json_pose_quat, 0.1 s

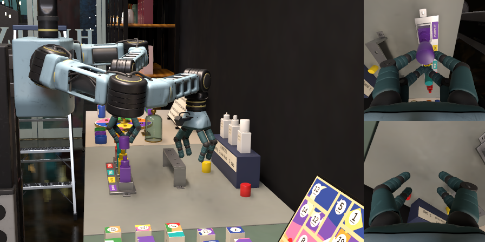R 480 -215 151, 0 0 -100, -67 74 0, 54, tips 19 -34 131, 19 35 131, -19 35 131, -19 -35 131. L 286 -41 168, 3 8 -100, -99 11 -2, 27, tips 19 23 130, 19 -20 131, -19 -5 130, -19 6 130. Base. Camera 177 -1595 523, 18 96 -19, 98 -18 2
{"right": {"position": [0.480, -0.215, 0.151], "rotation": [0.002, -0.360, 0.933, 0.000], "gripper": 0.054, "thumb": [0.019, -0.034, 0.131], "index": [0.019, 0.035, 0.131], "middle": [-0.019, 0.035, 0.131], "ring": [-0.019, -0.035, 0.131]}, "left": {"position": [0.286, -0.041, 0.168], "rotation": [0.038, -0.665, 0.745, 0.022], "gripper": 0.027, "thumb": [0.019, 0.023, 0.130], "index": [0.019, -0.020, 0.131], "middle": [-0.019, -0.005, 0.130], "ring": [-0.019, 0.006, 0.130]}, "base": [0.000, 0.000, 0.000]}

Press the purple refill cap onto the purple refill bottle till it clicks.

{"right": {"gripper": 0.053, "thumb": [0.018, -0.035, 0.131], "middle": [-0.019, 0.036, 0.131]}, "left": {"position": [0.286, -0.043, 0.165], "gripper": 0.012, "thumb": [0.019, 0.007, 0.125], "index": [0.019, 0.004, 0.121], "middle": [-0.019, 0.016, 0.117], "ring": [-0.019, -0.015, 0.118]}}
